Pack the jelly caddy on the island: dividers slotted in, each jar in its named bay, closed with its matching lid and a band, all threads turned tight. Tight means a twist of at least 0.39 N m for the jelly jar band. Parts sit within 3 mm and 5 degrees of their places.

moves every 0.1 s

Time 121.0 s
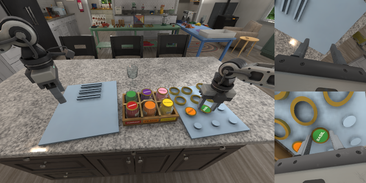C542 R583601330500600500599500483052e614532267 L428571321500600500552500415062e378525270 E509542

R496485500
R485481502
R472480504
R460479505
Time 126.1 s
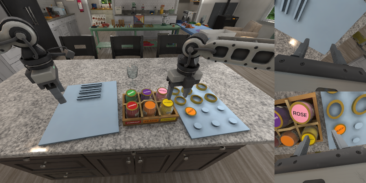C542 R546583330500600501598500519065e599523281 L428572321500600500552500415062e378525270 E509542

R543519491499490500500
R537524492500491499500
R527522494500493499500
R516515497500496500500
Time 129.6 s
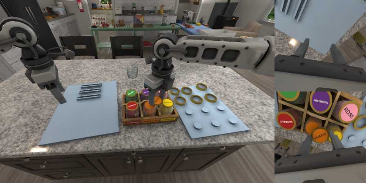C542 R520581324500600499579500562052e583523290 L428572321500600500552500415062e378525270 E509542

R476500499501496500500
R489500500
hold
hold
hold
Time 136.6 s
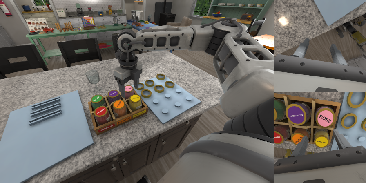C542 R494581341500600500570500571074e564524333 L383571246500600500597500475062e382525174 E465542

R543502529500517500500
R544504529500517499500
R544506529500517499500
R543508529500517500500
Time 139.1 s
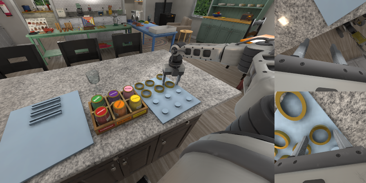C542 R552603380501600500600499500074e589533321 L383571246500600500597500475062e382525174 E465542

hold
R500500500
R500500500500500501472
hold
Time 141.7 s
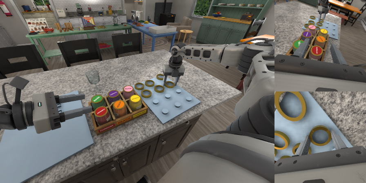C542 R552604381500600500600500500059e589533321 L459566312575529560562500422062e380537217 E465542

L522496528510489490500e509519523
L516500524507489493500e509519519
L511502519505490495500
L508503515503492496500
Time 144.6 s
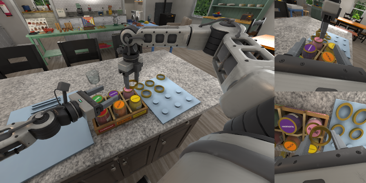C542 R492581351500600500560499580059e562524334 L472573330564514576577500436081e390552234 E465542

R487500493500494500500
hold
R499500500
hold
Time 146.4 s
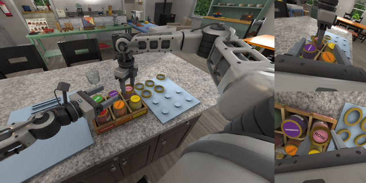C542 R489587350500600500558500581059e559526335 L472573330564514576577500436081e390553234 E465542

R500503501500525500500
R500503501500539500500e499498500
R500503500500549500500
R500503500500553500500
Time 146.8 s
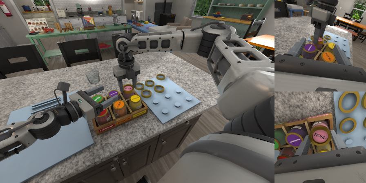C542 R489587350500600500591500542059e559526335 L472573330564514576577500436081e390553234 E465542

R500503500500553500500
R500504500500553500500e499498500
R500504500500554500500e498496500
R501504500500554500500
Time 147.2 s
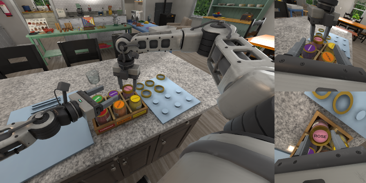C542 R488587350500600500594500465059e559525335 L472573330564514576577500436081e390552234 E465542

R501504500500554500500
R501504500500554500500
R500504500500554500500
R500504500500554500500e499499500
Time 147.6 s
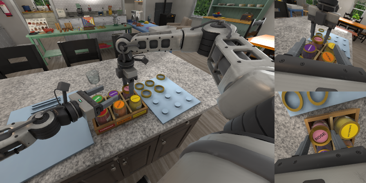C542 R489587350500600500541500409059e559525335 L472573330564514576577500436081e390552234 E465542

R500504500500553500500e499498500
R500504500500553500500e499498500
R501504500500554500500e499498500
R501504500500554500500
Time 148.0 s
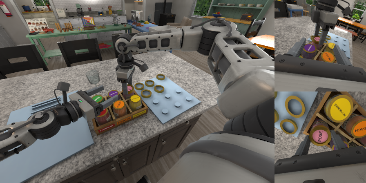C542 R488587350500600500464500407059e558523335 L472573330564514576577500436081e390552234 E465542

R500504500500554500500
R500504500500554500500
R500504500500554500500
R501504500500554500500e499499500
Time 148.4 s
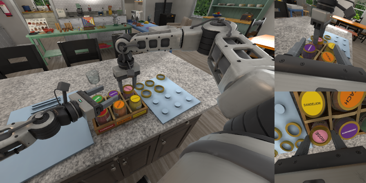C542 R488587350500600500408500460059e558523335 L472573330564514576577500436081e390552234 E465542

R501504500500554500500e501496499
R501504500500554500500
R501504500500553500500
R501504500500553500500
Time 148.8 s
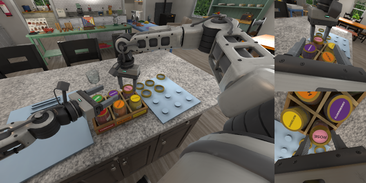C542 R489587350500600500407500537059e558522334 L472572330564514576577500436081e390552235 E465542

R500505500500553500500
R500505500500552500500
R500504500500543500500e499497500
R500504500500530500500
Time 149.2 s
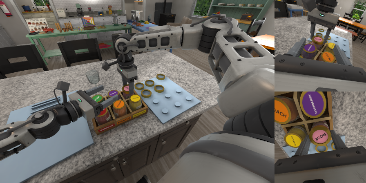C542 R488587350500600500454500589059e558521334 L472572330564514576577500436081e390552234 E465542

R500504500500517500500
R500504500500508500500
hold
hold
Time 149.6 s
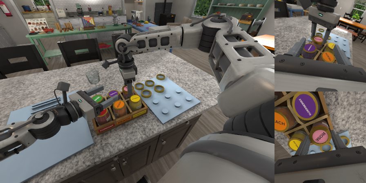C542 R488587350500600500469500595059e558521334 L472573330564514576577500436081e390552234 E465542

R500498500500499500500
R500491500500498500500
R500481500500493500500
R500474499500487501500
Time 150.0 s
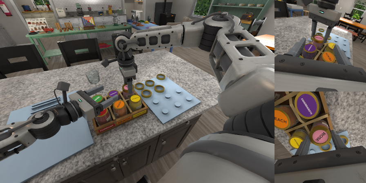C542 R489584350501600500464501593059e558520334 L472573330564514576577500436081e390552234 E465542

R500471500501484501500
R500469500501483500500
R500468500500483500500
R500470500500484500500
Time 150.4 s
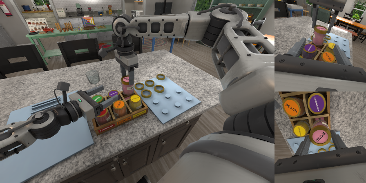C542 R489571350500600500442500582059e559516333 L472573330564514576577500436081e390552234 E465542

R500476500500487500500
R500483500500489500500
R499491500500488500500
R499497500500484500500
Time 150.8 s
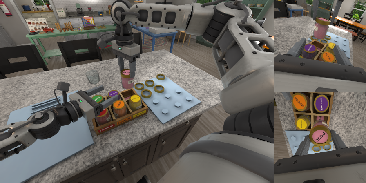C542 R489564350500600500427500569059e559514332 L472573330564514576577500436081e390552234 E465542

R500499500500473500500e499499500
R500499500500462500500
R500499500500456500500
R500499500500453500500 L501500501500500500494
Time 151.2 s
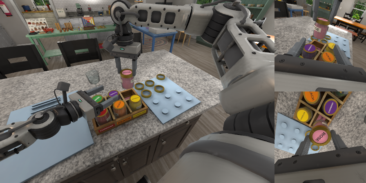C542 R489564350500600500403500524059e558515333 L472573330564514576577500436081e390552234 E465542

R501499500500452500500 L504500505
R500499500500452500500e501501500 L508500510
R500499500500452500500 L515500517
R500498500500452500500 L520500524
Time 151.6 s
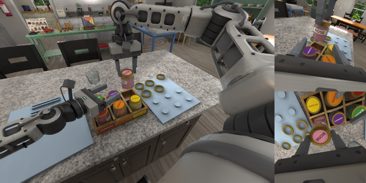C542 R489564350500600500407500462059e558516333 L474573333564514576577500436075e393552239 E465542

R500499500500451500500 L523500528
R500499499500452500500 L524500529
R500499499500454500500 L524500528
R500498500500457501500e501501500 L522499526
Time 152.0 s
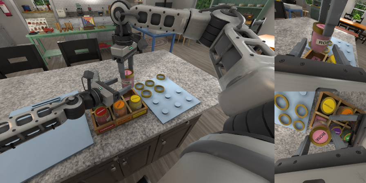C542 R489564350500600500463500407059e558518333 L486573346564514576576500435075e404553251 E465542

R500499500500467500500 L516499520
R500499500500479500500 L510500513
R500498500500490500500 L505500506
R500498500
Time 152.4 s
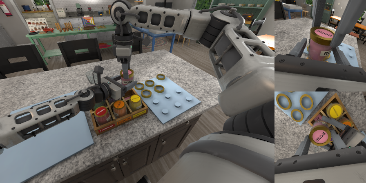C542 R489564350500600500497500400059e558518333 L491573353564514576577500436075e410553256 E465542

hold
R500499499500500500500
L500500500500500500482
L500500500
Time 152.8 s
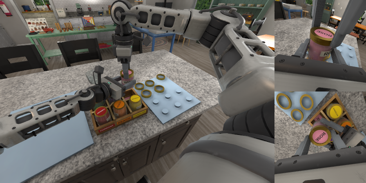C542 R489564350500600500497500400059e558518333 L491573353564514576577500436060e410553257 E465542

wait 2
R500499500500501500500
R500499500500508500500
R500499500500518500500
R500499500500533500500
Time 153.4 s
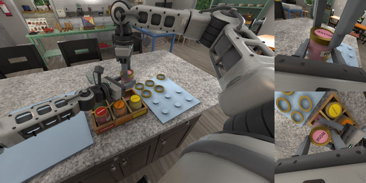C542 R489564350500600500485500401059e558518333 L491573353564514576576500436060e410553257 E465542

R500499500500545500500e500495499
R500499500500551500500
R500498500500551500500
R500499500500542500500
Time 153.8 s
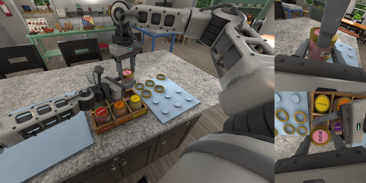C542 R489564350500600500424500435059e558517333 L491573353564514576576500436060e410553257 E465542

R500499500500531500500
R500499500500523500500
R500498500500518500500e501497499
R500498500500515500500
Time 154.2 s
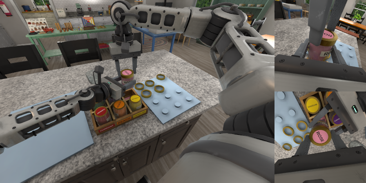C542 R489564350500600500406500465059e558516333 L491573353564514576576500436060e410553257 E465542

R500498500500513500500
hold
R500499500500502500500
hold
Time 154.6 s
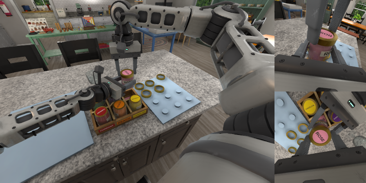C542 R489564350500600500402500479059e558516333 L491573353564514576576500436060e410552257 E465542

hold
R500498500500505500500
R500498500500509500500
R500498500500512500500
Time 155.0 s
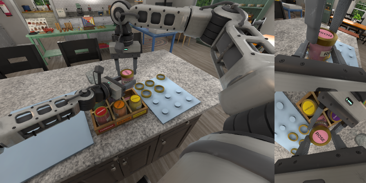C542 R489564350500600500401500488059e558516333 L491573353564514576576500436060e410552257 E465542

R500499500500513500500
R500499500500512500500
R500498500500510500500
R500498500500506500500
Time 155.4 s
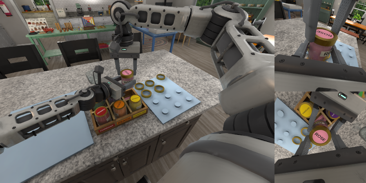C542 R489564350500600500400500504059e558516333 L491573353564514576576500436060e410553257 E465542

hold
hold
R500498500500505500500
R500498500500509500500
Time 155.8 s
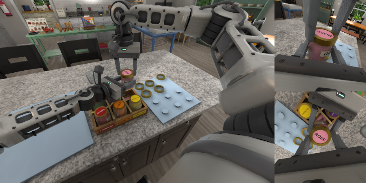C542 R489564350500600500400500508059e558516333 L491573353564514576576500436060e410553257 E465542

R500498500500512500500e501497499
R500499500500513500500
R500498500500512500500
R500498500500511500500
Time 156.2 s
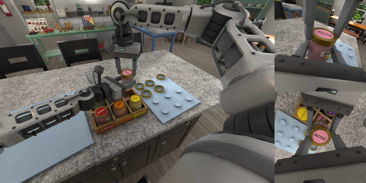C542 R489564350500600500403500525059e558515333 L491573353564514576576500436060e410552257 E465542

hold
hold
hold
R500498500500505500500
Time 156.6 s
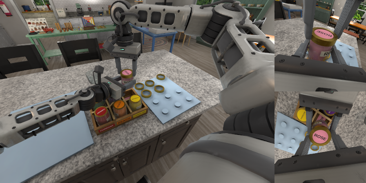C542 R489564350500600500405500531059e558515333 L491573353564514576576500436060e410552257 E465542

R500498500500509500500
R500498500500512500500
R500499500500514500500
R500499500500514500500
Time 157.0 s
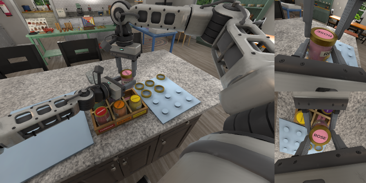C542 R489565350500600500411500546059e558515333 L491573353565514575575500434061e410553256 E465542

R500498500500513500500
hold
R500498500500505500500
hold
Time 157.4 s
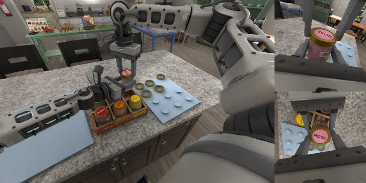C542 R489564350500600500415500553059e558514333 L491573353565514574575500434061e410553257 E465542

hold
R500499501500505500500
R500499501500508500500
R501498500500509500500
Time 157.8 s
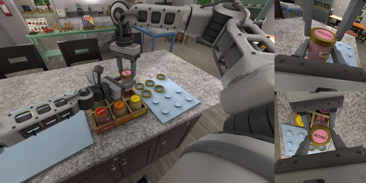C542 R489564350500600500418500557059e558514333 L491573353565514574575499434061e410553257 E465542

R501498500500509500500
L499500500501497500506
hold
R500499500500503500500
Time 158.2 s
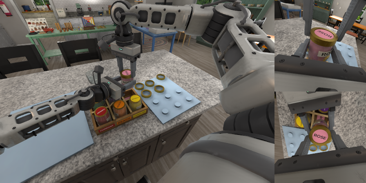C542 R489564350500600500420500560059e559514333 L491573353565514575575500434061e410553256 E465542

hold
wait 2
L499500501500498500492
L499500501500498500504
hold
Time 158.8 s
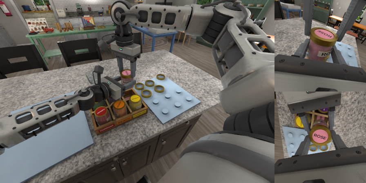C542 R489564350500600500421500561059e559514333 L491573353565514574575500434061e410553256 E465542

R500498500500503500500
R500498500500505500500e500496499
R500498500500508500500e500496499
R500498500500510500500
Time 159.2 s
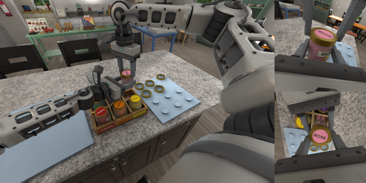C542 R489564350500600500423500564059e559514332 L491573353566514573574500433061e411553256 E465542

R500499500500510500500 L499500501
R500499500500509500500
R500499500500507500500
hold
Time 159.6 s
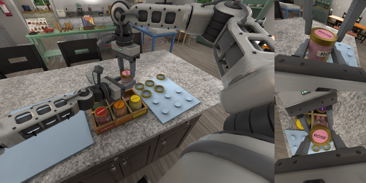C542 R489564350500600500428500569059e559514332 L491573353566514574575500433061e410554256 E465542

hold
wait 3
L499500501
hold
hold
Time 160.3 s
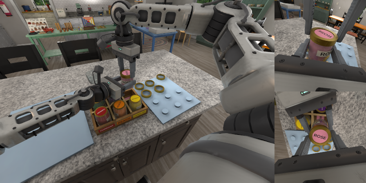C542 R489564350500600500428500570059e559514332 L491573353566514574575500434060e410553256 E465542

R500499500500505500500
R500499500500508500500
R500499500500509500500
R500499500500508500500
